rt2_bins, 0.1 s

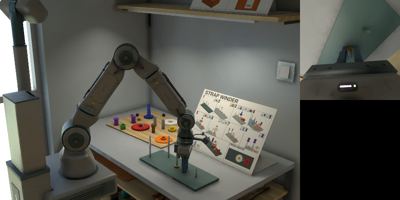R 425 -261 27, 0 0 -100, -79 -61 0, 20. Base. Camera -577 -1307 793, 59 75 -30, 79 -62 -1

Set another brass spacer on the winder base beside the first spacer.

0 128 128 128 128 128 128 184 128 128 128
